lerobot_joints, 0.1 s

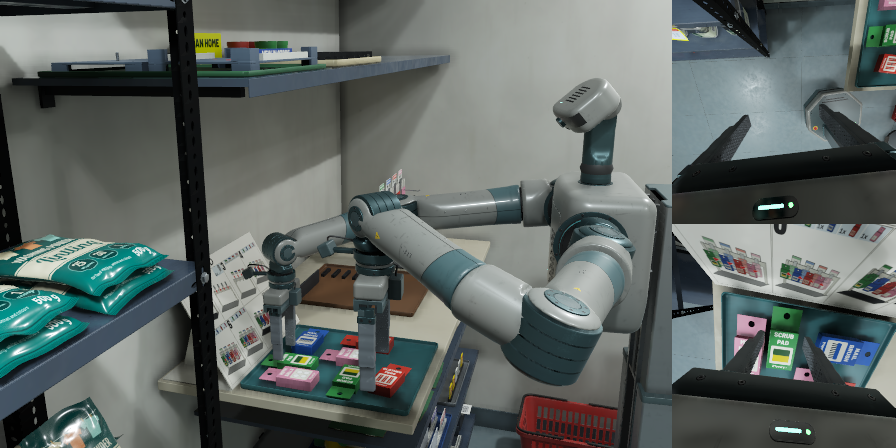R joints 84 -1 -92 45 87 -84 -129, 753 22 58, 0 0 -100, -7 -100 0, 72. L joints 104 79 -84 120 102 -105 43, 443 460 267, 0 0 -100, 0 -100 0, 128. Torso joints 748. Base. Camera 262 1459 788, 23 -94 -26, -97 -23 -2
{"right_j1.pos": 83.8, "right_j2.pos": -1.0, "right_j3.pos": -92.4, "right_j4.pos": 45.2, "right_j5.pos": 87.1, "right_j6.pos": -84.1, "right_j7.pos": -129.4, "right_grip.pos": 56, "left_j1.pos": 103.8, "left_j2.pos": 78.9, "left_j3.pos": -84.3, "left_j4.pos": 120.0, "left_j5.pos": 102.1, "left_j6.pos": -105.2, "left_j7.pos": 42.9, "left_grip.pos": 100, "t1.pos": 747.6, "forward.pos": 0.0, "left.pos": 0.0, "turn_left.pos": 0.0}

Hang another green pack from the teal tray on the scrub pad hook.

{"right_j1.pos": 82.1, "right_j2.pos": -1.5, "right_j3.pos": -92.7, "right_j4.pos": 44.0, "right_j5.pos": 86.1, "right_j6.pos": -82.6, "right_j7.pos": -130.0, "right_grip.pos": 56, "left_j1.pos": 103.8, "left_j2.pos": 79.0, "left_j3.pos": -84.3, "left_j4.pos": 120.0, "left_j5.pos": 102.2, "left_j6.pos": -105.2, "left_j7.pos": 42.9, "left_grip.pos": 100, "t1.pos": 747.7, "forward.pos": 0.0, "left.pos": 0.1, "turn_left.pos": 0.0}
